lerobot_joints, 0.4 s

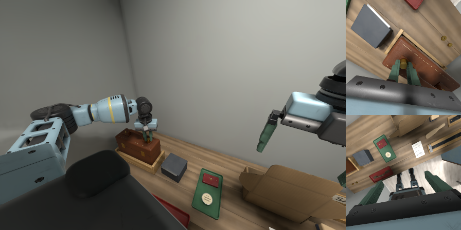R joints 125 20 -81 98 -63 102 -96, 360 -44 469, 0 0 -100, 0 -100 0, 110. L joints 87 79 -82 104 87 -86 -118, 394 470 207, 0 -1 -100, -61 79 0, 19. Torso joints 509. Base. Camera 94 56 658, 67 53 -51, 62 -78 0
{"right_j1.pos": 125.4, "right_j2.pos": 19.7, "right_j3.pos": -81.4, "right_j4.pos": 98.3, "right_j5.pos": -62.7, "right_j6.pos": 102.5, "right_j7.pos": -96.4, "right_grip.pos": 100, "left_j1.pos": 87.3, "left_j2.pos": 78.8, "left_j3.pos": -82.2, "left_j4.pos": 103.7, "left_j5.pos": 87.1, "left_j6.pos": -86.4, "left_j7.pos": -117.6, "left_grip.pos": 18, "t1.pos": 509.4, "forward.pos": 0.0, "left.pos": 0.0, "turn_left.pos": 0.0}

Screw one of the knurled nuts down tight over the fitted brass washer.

{"right_j1.pos": 125.5, "right_j2.pos": 19.6, "right_j3.pos": -81.4, "right_j4.pos": 98.3, "right_j5.pos": -62.6, "right_j6.pos": 102.5, "right_j7.pos": -96.3, "right_grip.pos": 100, "left_j1.pos": 89.9, "left_j2.pos": 78.9, "left_j3.pos": -85.0, "left_j4.pos": 103.8, "left_j5.pos": 87.3, "left_j6.pos": -86.2, "left_j7.pos": -157.8, "left_grip.pos": 0, "t1.pos": 509.0, "forward.pos": 0.0, "left.pos": -0.1, "turn_left.pos": 0.0}
